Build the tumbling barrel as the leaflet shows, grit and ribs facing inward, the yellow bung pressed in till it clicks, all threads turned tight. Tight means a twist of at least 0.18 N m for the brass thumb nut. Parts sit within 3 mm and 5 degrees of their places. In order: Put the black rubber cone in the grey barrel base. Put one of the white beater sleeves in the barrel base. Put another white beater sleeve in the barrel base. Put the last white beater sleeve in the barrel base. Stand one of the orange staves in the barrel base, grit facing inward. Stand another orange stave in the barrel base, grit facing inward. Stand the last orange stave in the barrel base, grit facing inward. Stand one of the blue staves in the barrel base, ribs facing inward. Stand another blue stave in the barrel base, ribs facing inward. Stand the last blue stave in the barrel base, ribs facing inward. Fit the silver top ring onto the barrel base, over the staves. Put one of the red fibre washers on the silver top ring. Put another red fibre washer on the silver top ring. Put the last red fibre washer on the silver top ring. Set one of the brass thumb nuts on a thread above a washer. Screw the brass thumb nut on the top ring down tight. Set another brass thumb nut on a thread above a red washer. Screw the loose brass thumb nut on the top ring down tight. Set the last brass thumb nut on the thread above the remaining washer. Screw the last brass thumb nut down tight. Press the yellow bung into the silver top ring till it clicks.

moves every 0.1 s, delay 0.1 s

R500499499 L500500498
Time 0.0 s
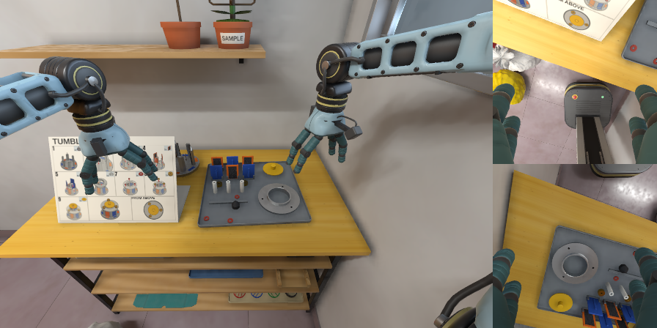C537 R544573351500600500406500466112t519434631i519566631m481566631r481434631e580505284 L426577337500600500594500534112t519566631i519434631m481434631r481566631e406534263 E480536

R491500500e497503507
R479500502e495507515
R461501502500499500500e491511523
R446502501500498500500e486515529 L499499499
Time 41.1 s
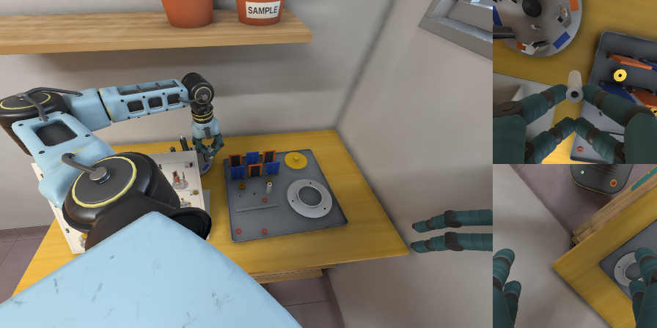C550 R582578267500600500415500553112t519434631i519566631m481566631r481434631e598514193 L463621368500600500588500548010t519513631i519487631m481494629r481506628e408557315 E549550

L433493539500445501500e495503492
L436495537500448501500e498500497
L445496532501455501500e500501500
L457497525501464501500
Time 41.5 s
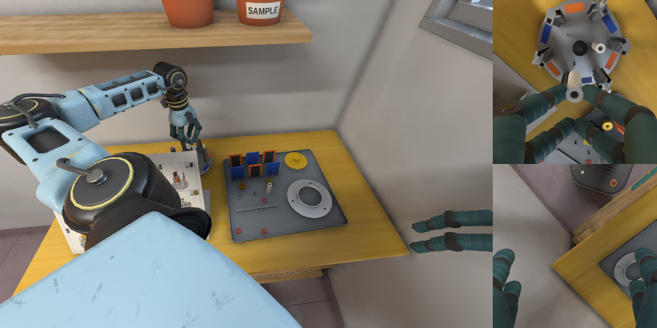C550 R582579267500600500415500553112t519434631i519566631m481566631r481434631e598514192 L444620379501600499550500586010t519513631i519487631m481494629r481506628e407558312 E549550

L472498515501477501500
L485498508
hold
L498499500
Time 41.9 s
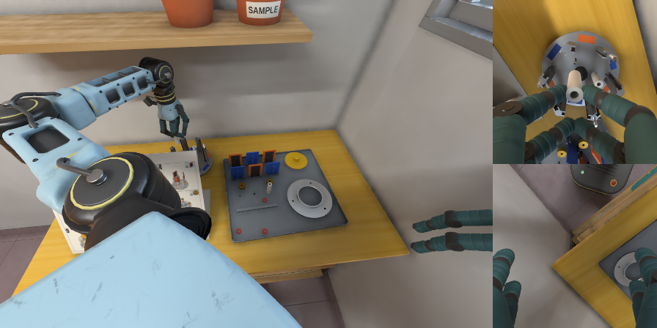C550 R582578267500600500415500553112t519434631i519566631m481566631r481434631e598514192 L437619383500600500532500595010t519513631i519487631m481494629r481506628e407557313 E549550

hold
hold
L500511499500499501500
L500524499
L500538499
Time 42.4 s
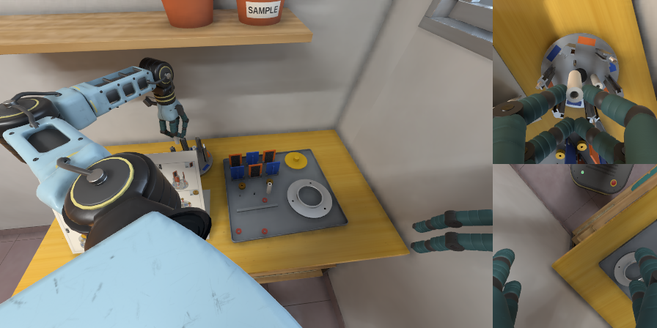C550 R582578267500600500415500553112t519434631i519566631m481566631r481434631e598514193 L437622383500600500532501595010t519513631i519487631m481494629r481506628e407557314 E549550

L500544499
L500541498
L499533498
L499529498e505504506
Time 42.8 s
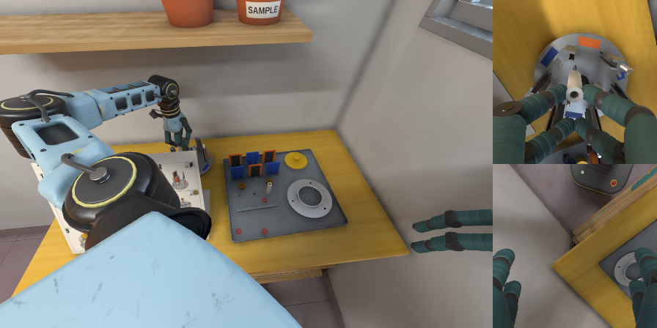C550 R582578267500600500415500553112t519434631i519566631m481566631r481434631e598514192 L437634383499600499531501595010t519513631i519487631m481494629r481506628e409557316 E549550

L500527498
L500527499
L500526499
L500518499
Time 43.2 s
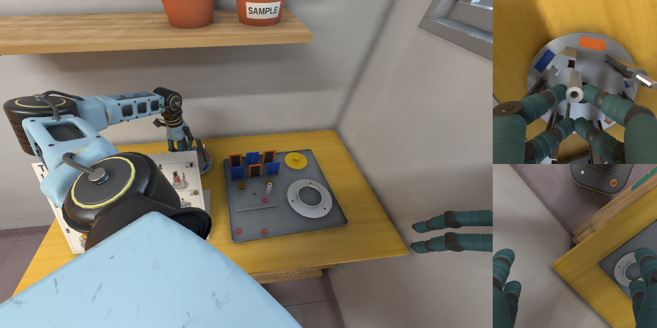C550 R582579267500600500415500553112t519434631i519566631m481566631r481434631e598514192 L437643383499600499531501595010t519513631i519487631m481494629r481506628e411558318 E549550

L499510498
hold
hold
hold
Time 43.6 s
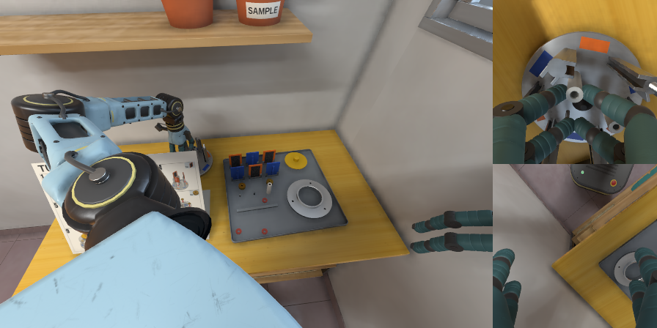C550 R582579267500600500415500553112t519434631i519566631m481566631r481434631e598514192 L437646383499600500531501595010t519513631i519487631m481494629r481506628e411558319 E549550

L500499499
Lt500493498i500511496m500505498r500494498
Lt500498499i500504499m500502499r500498499
Lt500501500i500499500m500499500r500501500
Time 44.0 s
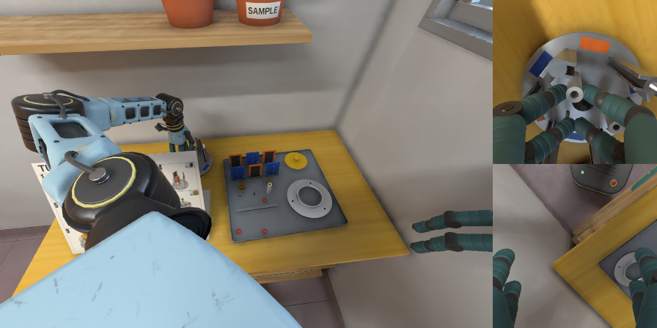C550 R582579267500600500415500553112t519434631i519566631m481566631r481434631e598514192 L437646383499600500531501595011t519513631i519486631m481493629r481506629e411558319 E549550

Lt500503500i500497500m500497500r500503500
Lt500504500i500496500m500496500r500504500
hold
Li500499500m500494501r500506501
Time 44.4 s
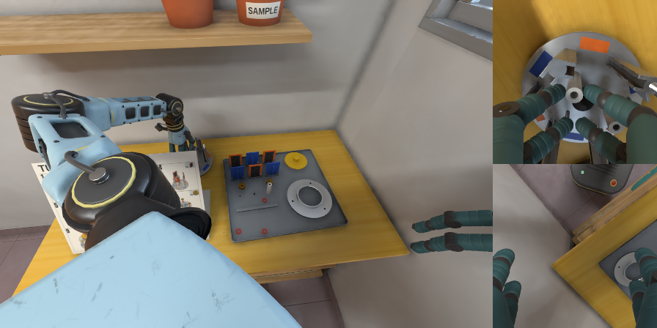C550 R582579267500600500415500553112t519434631i519566631m481566631r481434631e598514192 L437646383499600500531501595019t519517631i519482631m481490629r481509629e411558319 E549550

Lt500501500i500499500m500494502r500507502
Lm500494502r500507502
hold
Lm500497501r500503501
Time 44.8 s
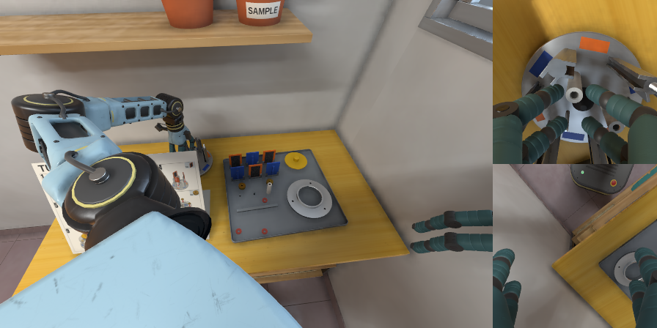C550 R582579267500600500415500553112t519434631i519566631m481566631r481434631e598514192 L437646383499600500531501595020t519518631i519482631m481483631r481517631e411558319 E549550

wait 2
L500488498m500499500r500501500
L501474498500499500500
L504457497500497500500
L511447495500494500500e491499488
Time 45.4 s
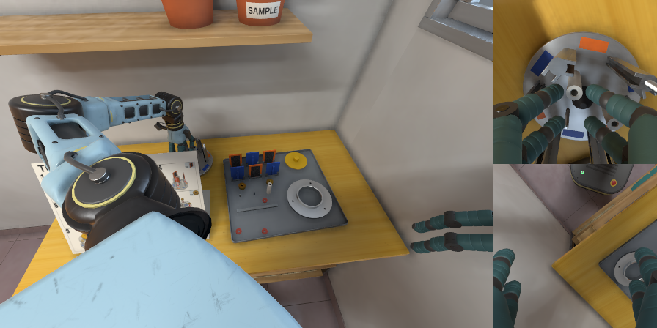C550 R582579267500600500415500553112t519434631i519566631m481566631r481434631e598514192 L437642383499600500531501595020t519518631i519482631m481482631r481518631e410558317 E549550

L529454488500485500500e495500493
L548468480500477500500e500501500
L564483475500470500500e506500508
L572493472500467500500
